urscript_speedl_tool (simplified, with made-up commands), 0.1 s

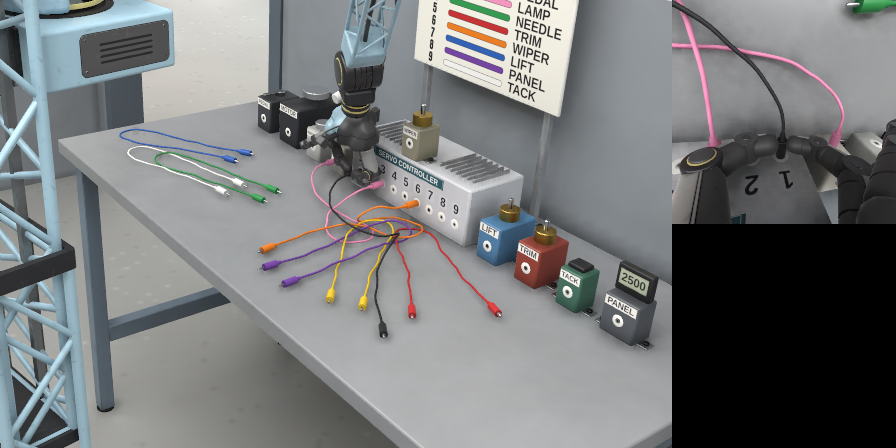R 70 827 1884, 0 95 30, -64 -23 73, 9, tips 0 -19 157, 30 126 155, 0 13 160, -30 126 156. Camera 866, 2 45 89, 100 -4 0

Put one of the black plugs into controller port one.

speedl(in_tool([0.062, 0.039, -0.140, 0.00, 0.00, 0.00]), a=5)
rq_move(239)
set_thumb([0.000, -0.014, 0.001])
set_index([0.000, 0.000, 0.000])
set_middle([0.000, 0.017, 0.000])
set_ring([0.000, 0.000, 0.000])
